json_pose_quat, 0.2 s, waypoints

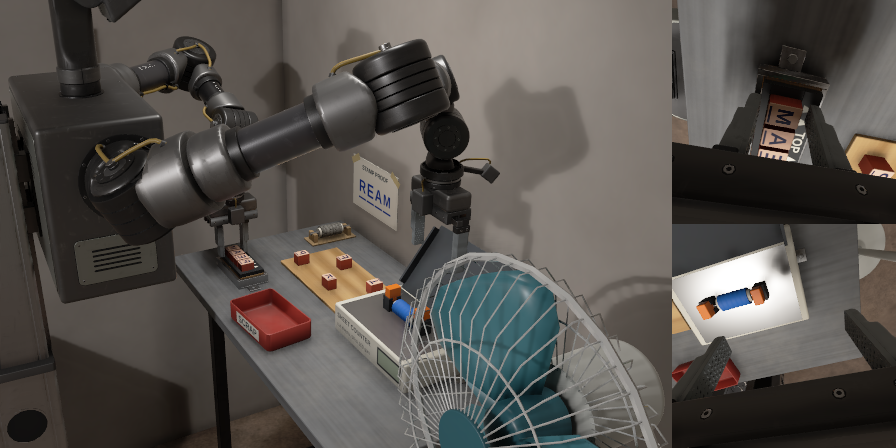R 550 -271 245, 0 0 -100, 0 -100 0, 110. L 374 282 48, 0 0 -100, 100 4 0, 44. Camera -128 -1255 816, 41 82 -40, 90 -44 0
{"right": {"position": [0.550, -0.271, 0.245], "rotation": [0.000, 1.000, 0.000, 0.000], "gripper": 0.110}, "left": {"position": [0.374, 0.282, 0.048], "rotation": [0.001, -0.693, -0.721, -0.001], "gripper": 0.044}}

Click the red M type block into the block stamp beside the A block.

{"right": {"position": [0.550, -0.271, 0.244]}, "left": {"position": [0.375, 0.282, 0.054]}}
